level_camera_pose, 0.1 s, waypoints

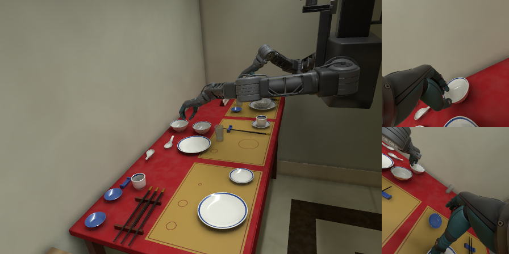R 291 497 1503, 0 100 0, -93 0 38, 96, tips 15 -12 123, 21 106 124, 4 106 125, -13 107 122. L -82 586 1336, -29 95 7, 94 30 -16, 18, tips 15 -31 124, 21 -64 125, 4 -64 126, -12 -64 122. Base. Camera 1435, -5 44 90, 99 11 0
R573624626500600500407500538096t500500500i500500500m500500500r500500500 L480646584471595507594530484018t500500500i500500500m500500500r500500500 B500500500

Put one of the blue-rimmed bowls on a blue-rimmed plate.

L478647587467594505594534489019t499501500r500500499
